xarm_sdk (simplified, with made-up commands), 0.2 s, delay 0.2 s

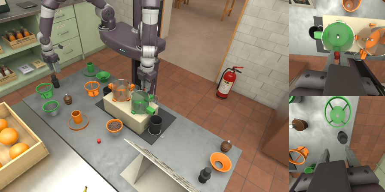R 459 -273 160, -1 0 -100, 30 -95 -1, 52. L 245 353 247, 2 1 -100, -5 -100 -1, 19. Base. Camera 835 842 903, -56 -47 -68, -67 74 4
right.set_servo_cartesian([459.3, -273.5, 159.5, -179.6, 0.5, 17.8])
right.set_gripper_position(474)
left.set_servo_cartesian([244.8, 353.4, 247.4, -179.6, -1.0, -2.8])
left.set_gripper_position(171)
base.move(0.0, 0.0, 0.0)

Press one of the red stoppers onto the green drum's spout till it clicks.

right.set_servo_cartesian([459.2, -273.5, 159.7, -179.6, 0.5, 17.8])
left.set_servo_cartesian([194.2, 355.1, 215.2, -179.6, -0.4, 2.6])
left.set_gripper_position(0)
base.move(0.1, -0.1, 0.0)
